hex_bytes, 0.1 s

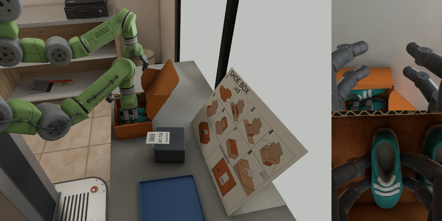R -166 633 717, -1 100 0, -18 0 98, 29, tips 18 -23 146, 18 22 146, -18 28 146, -18 -28 147. L -154 528 960, 8 100 1, 98 -8 20, 48, tips 18 32 147, 18 -31 147, -18 -31 146, -18 31 147. Base. Camera 658, -1 63 78, 100 2 0

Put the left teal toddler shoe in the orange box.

7FE812811800800800E398007D980080083F80D80086481880079781A8008008008008008009F5800800800800800800800800800800800800800800800
